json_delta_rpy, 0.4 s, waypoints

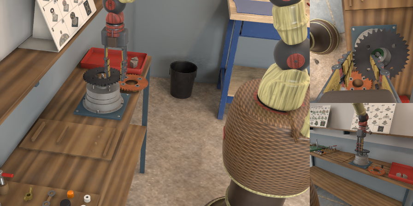R 638 -12 154, -1 1 -100, 100 -1 -1, 45. Base. Camera 373 1166 800, 7 -84 -54, -99 -12 6

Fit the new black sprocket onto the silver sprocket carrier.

{"arm": {"position": {"x": 0.6, "y": -0.5, "z": -3.1}, "rotation": {"roll": -0.1, "pitch": -0.8, "yaw": 0.0}, "grip": 0.27}}
